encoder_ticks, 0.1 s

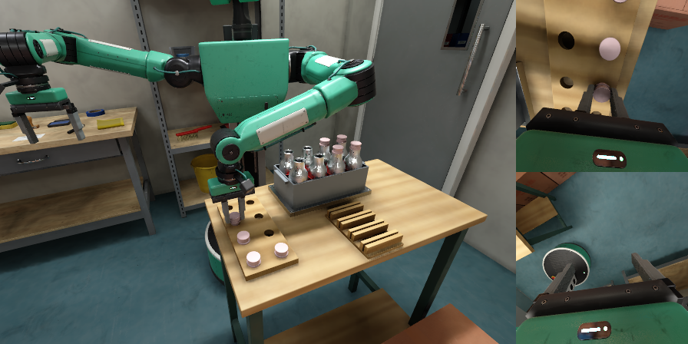R joints 5 105 -1 110 105 -89 19, 440 -536 257, 0 0 -100, 0 -100 0, 110. L joints 90 4 -107 81 -88 73 -89, 575 -82 40, 0 0 -100, 25 -97 0, 30. Torso joints 585. Base. Camera 1114 -58 466, -88 8 -48, 11 99 -4
2109,3242,2037,3300,3248,1035,2266,110,3068,2096,833,2973,1046,2881,1038,30,585,0,0,2048

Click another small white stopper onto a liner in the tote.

2110,3242,2036,3300,3248,1035,2266,110,3103,2108,857,2994,1072,2913,1040,21,585,0,0,2048
